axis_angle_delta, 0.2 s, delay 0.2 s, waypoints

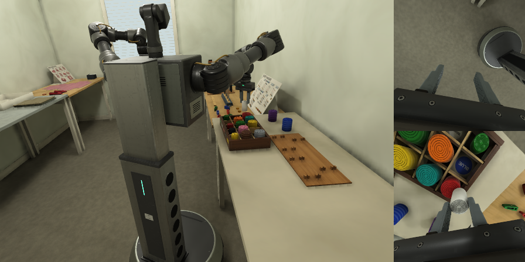R 571 -256 155, 1 0 -100, 27 96 0, 35. L 436 360 293, 0 0 -100, -75 -66 0, 62. Base. Camera -768 -588 571, 81 42 -41, 43 -90 -7

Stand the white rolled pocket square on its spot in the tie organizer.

right position: -9.4 4.5 -0.1; rotation: 0.03 0.06 -1.00 12.2; gripper: 3.1
left position: 0.0 0.1 -0.1; rotation: -0.98 0.20 0.09 0.2
base: 0.0 0.0 0.0
